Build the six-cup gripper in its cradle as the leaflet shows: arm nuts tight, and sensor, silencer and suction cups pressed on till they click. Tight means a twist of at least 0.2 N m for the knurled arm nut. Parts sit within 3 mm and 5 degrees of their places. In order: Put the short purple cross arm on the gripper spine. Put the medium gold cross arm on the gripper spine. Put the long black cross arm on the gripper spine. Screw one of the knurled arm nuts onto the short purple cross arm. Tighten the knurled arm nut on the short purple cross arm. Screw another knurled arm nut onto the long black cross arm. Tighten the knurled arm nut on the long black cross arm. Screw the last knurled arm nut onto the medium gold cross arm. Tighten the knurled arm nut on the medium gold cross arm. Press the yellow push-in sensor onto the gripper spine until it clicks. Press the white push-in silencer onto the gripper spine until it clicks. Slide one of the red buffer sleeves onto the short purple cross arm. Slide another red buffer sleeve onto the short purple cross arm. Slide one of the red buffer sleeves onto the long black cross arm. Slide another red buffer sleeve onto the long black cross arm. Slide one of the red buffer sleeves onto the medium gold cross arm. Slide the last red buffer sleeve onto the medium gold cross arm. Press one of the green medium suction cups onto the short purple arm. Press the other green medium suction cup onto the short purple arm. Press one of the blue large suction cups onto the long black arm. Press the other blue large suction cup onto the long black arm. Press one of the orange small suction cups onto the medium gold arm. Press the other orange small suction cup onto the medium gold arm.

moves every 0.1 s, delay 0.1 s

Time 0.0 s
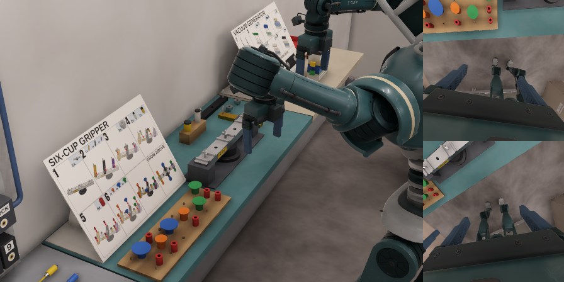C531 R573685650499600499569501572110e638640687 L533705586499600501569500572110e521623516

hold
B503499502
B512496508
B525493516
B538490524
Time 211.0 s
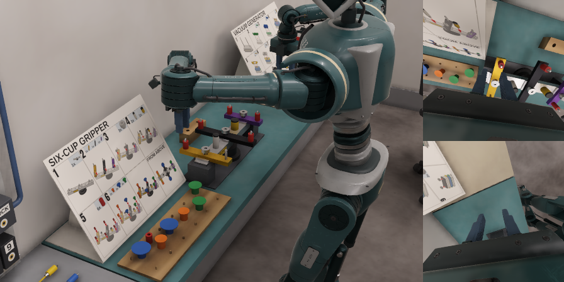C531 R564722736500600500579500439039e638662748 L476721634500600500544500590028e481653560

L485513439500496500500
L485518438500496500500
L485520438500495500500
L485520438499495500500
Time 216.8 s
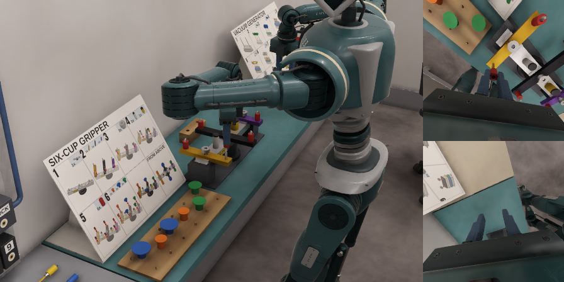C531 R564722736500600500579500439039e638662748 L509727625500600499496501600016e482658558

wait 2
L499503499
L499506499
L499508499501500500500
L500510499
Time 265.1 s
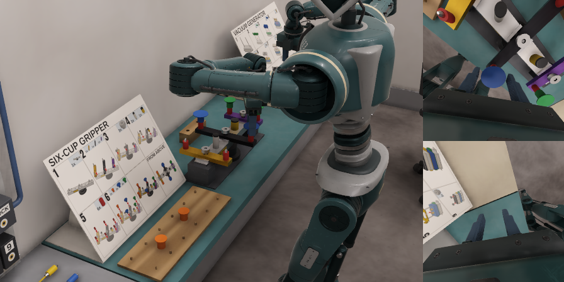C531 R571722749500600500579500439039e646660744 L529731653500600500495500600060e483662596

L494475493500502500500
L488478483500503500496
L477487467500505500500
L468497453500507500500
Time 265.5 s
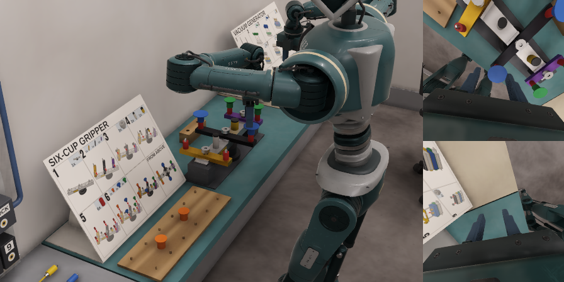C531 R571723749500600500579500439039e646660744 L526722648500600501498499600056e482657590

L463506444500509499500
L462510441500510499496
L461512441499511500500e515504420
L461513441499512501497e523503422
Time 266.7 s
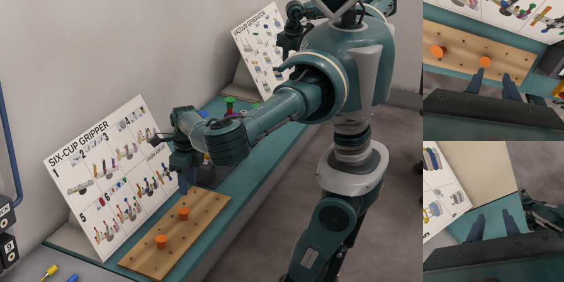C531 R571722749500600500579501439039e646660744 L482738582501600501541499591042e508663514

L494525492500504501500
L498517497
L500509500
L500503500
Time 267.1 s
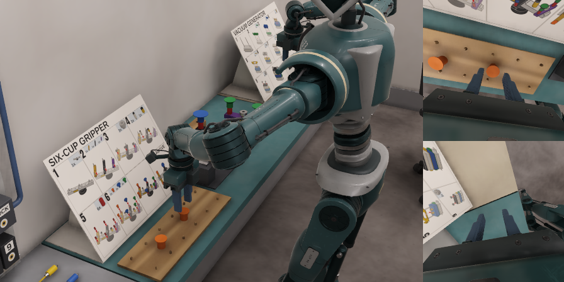C531 R571722749500600500579500439039e646660744 L479749576500600500547499588042e508664514

hold
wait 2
L500504500
L501508499e497499502
L501512499e496499503
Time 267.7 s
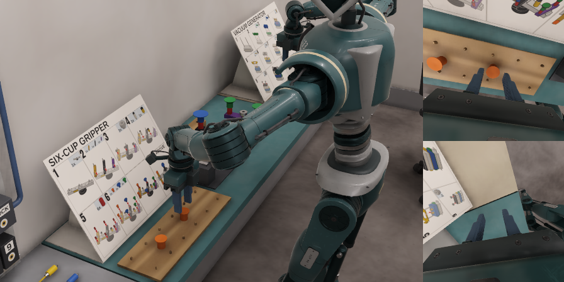C531 R571722749500600500579500439039e646660744 L479750576500600501546500589042e508665514

L500512500500499500500
L501510500
L500506500
L500504499
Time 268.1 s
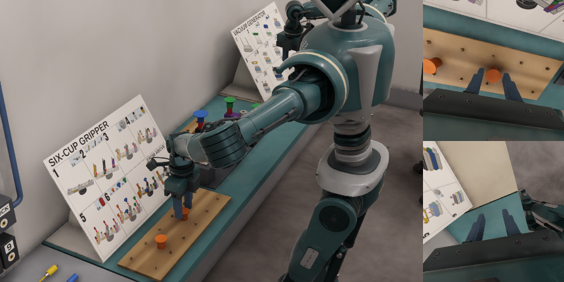C531 R571722749500600500579500439039e646660744 L479755576500600500546500589042e506665516

L500503500
L500502500
hold
hold
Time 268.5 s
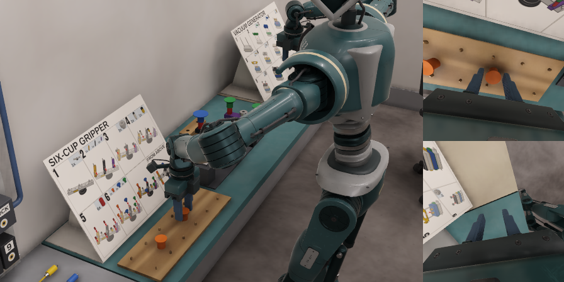C531 R571722749500600500579500439039e646660744 L479756576500600500546500589042e506665516

L500500500500500500484
hold
hold
hold
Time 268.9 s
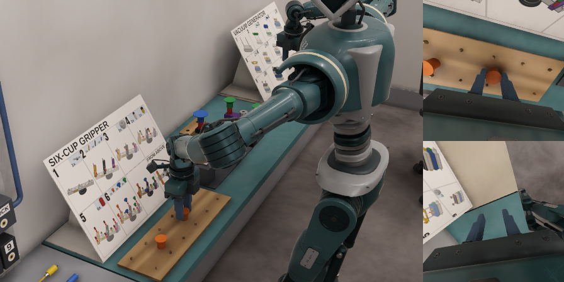C531 R571722749500600500579500439039e646660744 L479756576500600500546500589030e506665516

hold
hold
L500500500500500500497
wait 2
L500500500500500500496
L500500500500500500490
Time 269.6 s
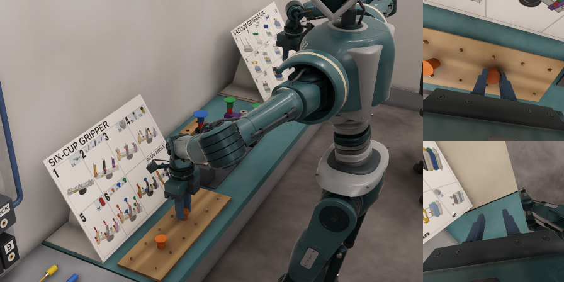C531 R571722749500600500579500439039e646660744 L479756576500600500546500589026e506665516

hold
L500500500500500500503
hold
hold
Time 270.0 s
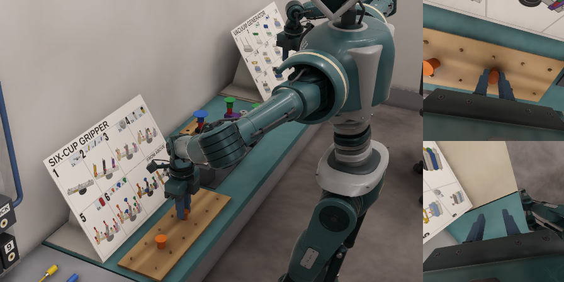C531 R571722749500600500579500439039e646660744 L479756576500600500546500589024e506665516

L500500500500500500512
hold
hold
hold
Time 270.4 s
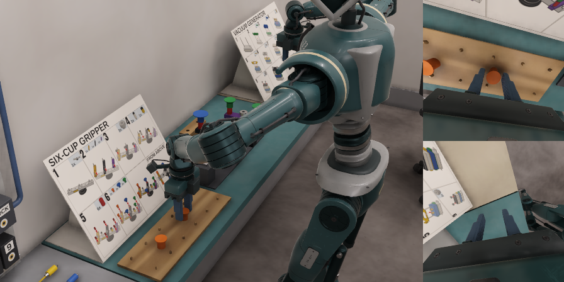C531 R571722749500600500579500439039e646660744 L479756576500600500546500589038e506665516

L500500499500501501488
hold
L501501499
hold
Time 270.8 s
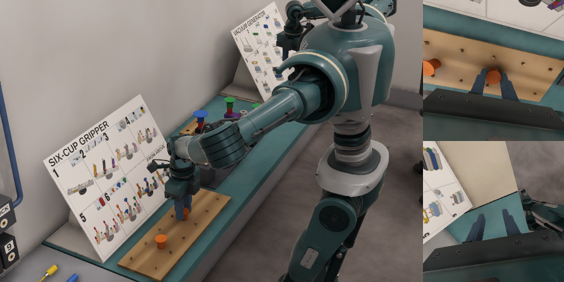C531 R571722749500600500579500439039e646660744 L479756576499600500547500588029e506665516

hold
L501501500499500499497
hold
L500501500500500500500
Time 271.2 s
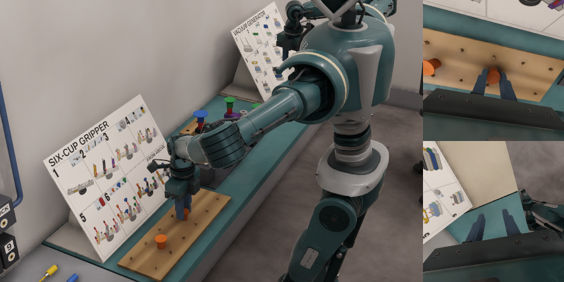C531 R571722749500600500579500439039e646660744 L479756576499600500547500588027e506665516

hold
hold
L501492500
L500483502
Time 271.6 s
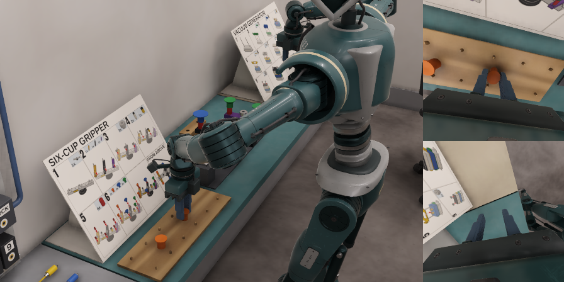C531 R571722749500600500579500439039e646660744 L479756576499600500547501588026e506665516

L499476510
L499474522
L500473539
L499472553
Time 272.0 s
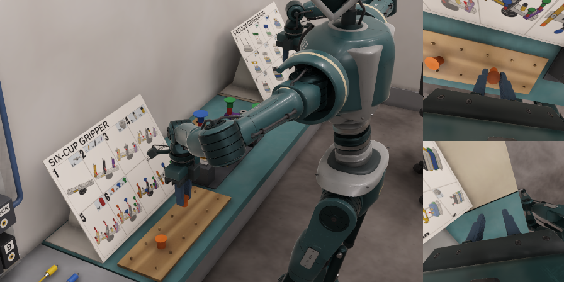C531 R571722749500600500579500439039e646660744 L479746582499600500547500588026e505664516

L499472562e462492546
L500472564
L500473565
L500474565
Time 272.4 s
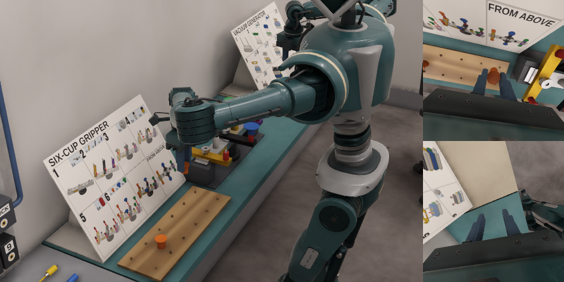C531 R571722749500600500579500439039e646660744 L479734608500600500547500588026e491661533

L500477561
L499481555
L499488545e491493543
L500495537
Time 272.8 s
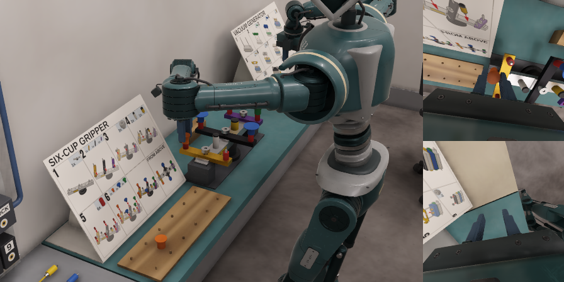C531 R571722749500600500579500439039e646660744 L479725632500600500547500588026e482658556

L500503524
L500507513
L500506504
hold
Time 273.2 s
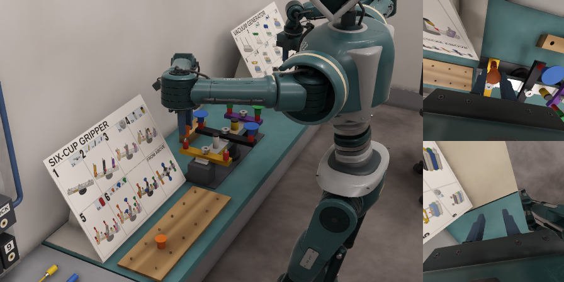C531 R571722749500600500579500439039e646660744 L479726641500600500547500588028e480658567

hold
hold
L500501500500500500504
hold
L500500500
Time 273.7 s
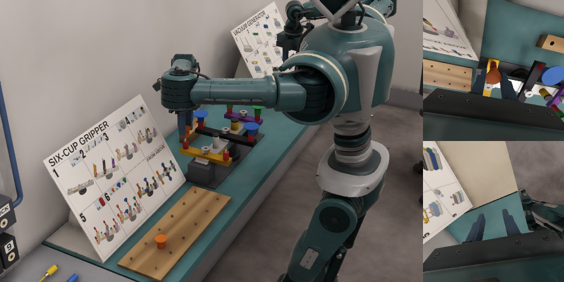C531 R571722749500600500579500439039e646660744 L479727641500600500547500588030e480658568

hold
hold
L500500500500500500504
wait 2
L499501500
L498502499
L498504499
L499505499
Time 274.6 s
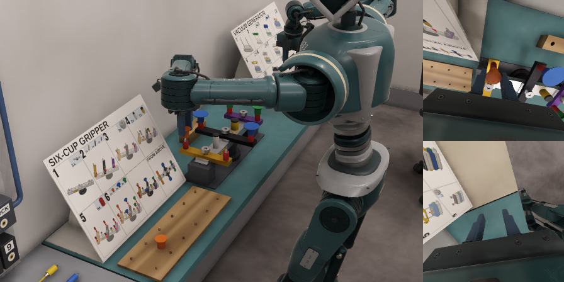C531 R571722749500600500579500439039e646660744 L478727641500600500547500588031e480658568

L500506500
L500506500
L500506501500500500490
L500505500
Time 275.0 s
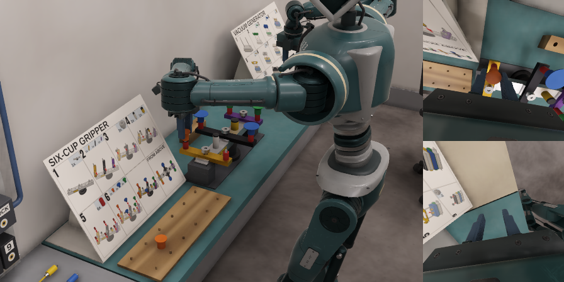C531 R571722749500600500579500439039e646660744 L478730641500600500547500588031e480659568

L500503500
L500503500
L500505500
L500507500
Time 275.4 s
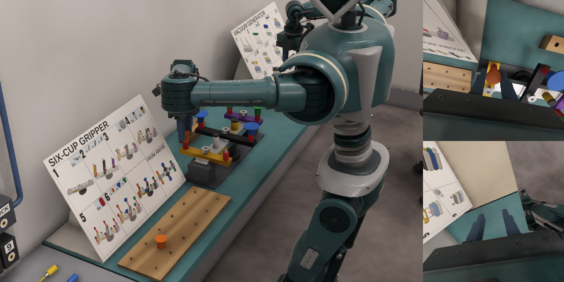C531 R571722749500600500579500439039e646660744 L478731641500600500547500588030e480660568

L500509500
L500511500
L499501500
hold
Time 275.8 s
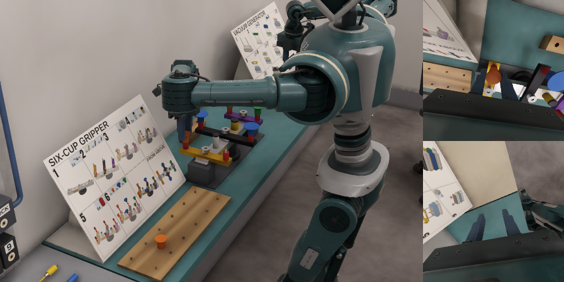C531 R571722749500600500579501439039e646660744 L478731641499600500547501588030e480660568

hold
hold
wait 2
L500499500
L500498500
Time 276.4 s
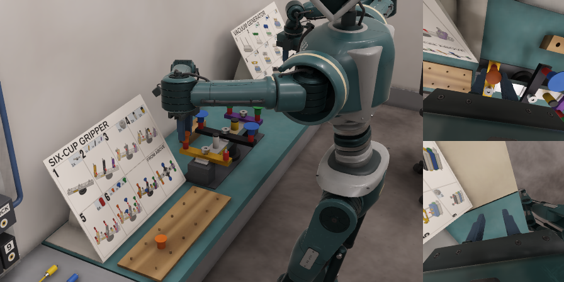C531 R571722749500600500579500439039e646660744 L478731641500600499547501588030e480660568

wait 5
L500500500500500500500
hold
hold
hold
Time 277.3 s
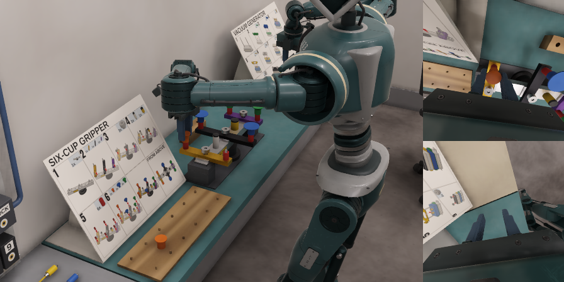C531 R571722749500600500579500439039e646660744 L478731641500600499547501588030e480660568

L500500500500500500512
hold
hold
hold
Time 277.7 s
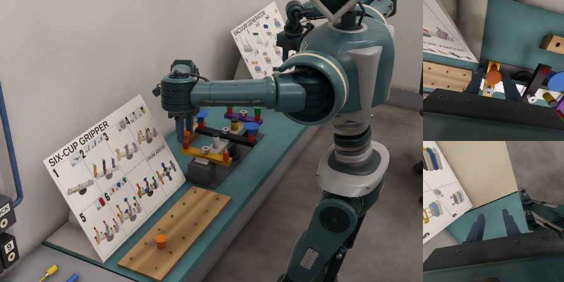C531 R571722749500600500579500439039e646660744 L478731641500600499547501588042e480660568

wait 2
L500490500
L500480498
L498476491501499500500
L497480479
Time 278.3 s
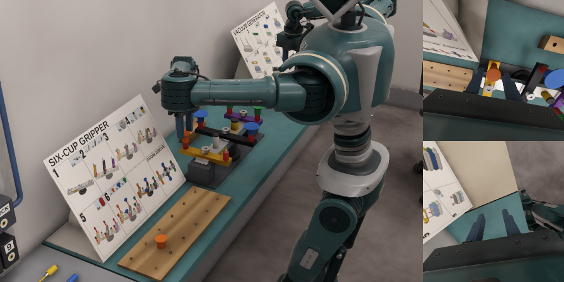C531 R571722749500600500579500439039e646660744 L478727641499600499547501588042e480658568

L495490461500497499500
L493501446500496499500
L491511436500495500500
L491516432500495500500
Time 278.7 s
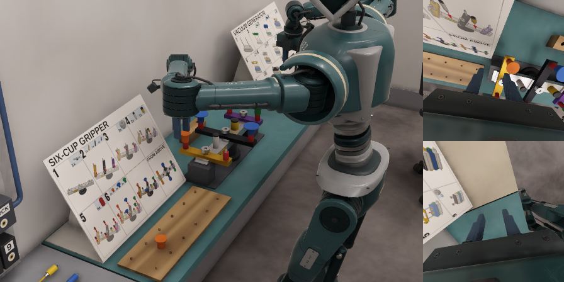C531 R571723749500600500579500439039e646660744 L476722629500600500544500590042e483657552

L491518430499495500500
L491519431499495500500e534505446
L491519431500494499500
L491518432500494499500
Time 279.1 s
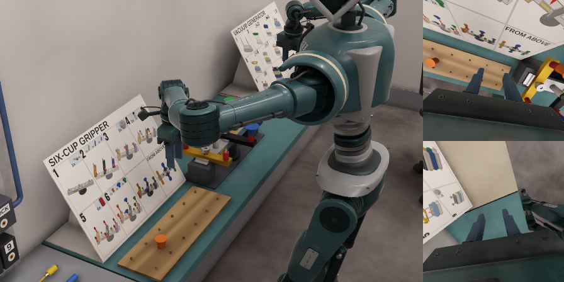C531 R571722749500600500579500439039e646660744 L473729601500600500537500593042e495660527

L490518431500494500500
L491519432500495500500
L492520437499495500500
L493520445499495500500
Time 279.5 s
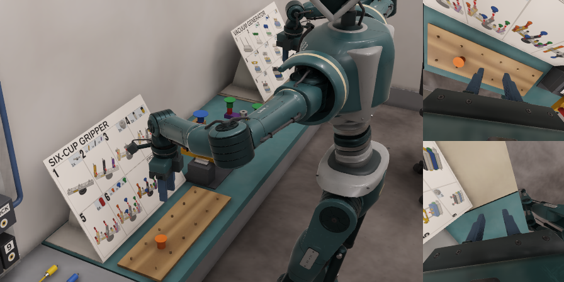C531 R571722749500600500579500439039e646660744 L469738568500600501529499596042e512663511

L494520456500495500500
L495519467500496500500
L497517480
L499514490
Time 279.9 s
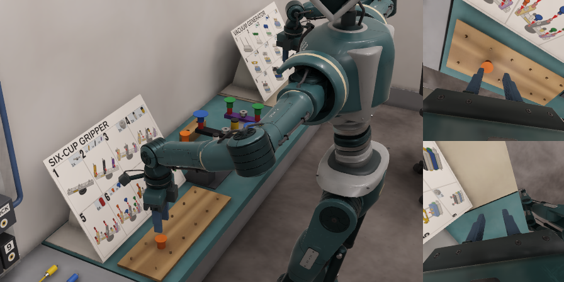C531 R571722749500600500579500439039e646660744 L466746549501600501522499598042e520663505

L499508497
hold
hold
hold
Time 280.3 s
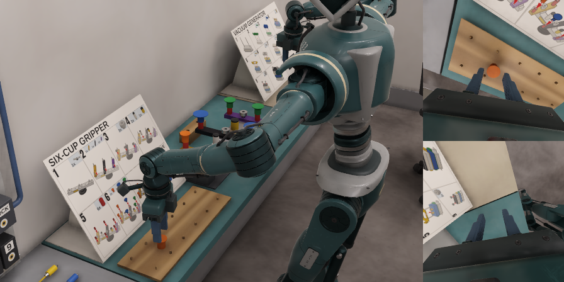C531 R571722749500600500579500439039e646660744 L466750546500600501522499598042e520663506

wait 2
L500504500500499500500
L501508500
L501512500
L500512500
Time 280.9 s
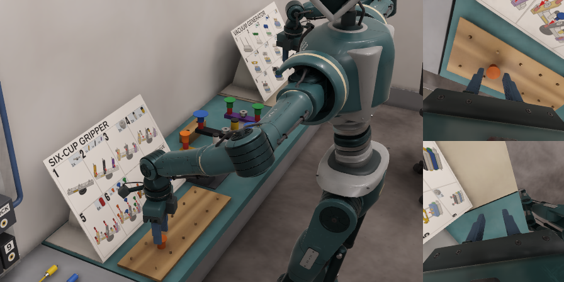C531 R571722749500600500579500439039e646660744 L466752547500600501521499598042e520663506

L500511500
L500508500
hold
hold
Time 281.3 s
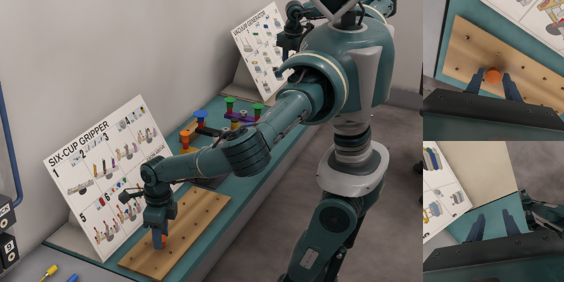C531 R571722749500600500579500439039e646660744 L466756547500600501521499598042e518664507

hold
L500500500499500501483
hold
L500500500500500500500
hold
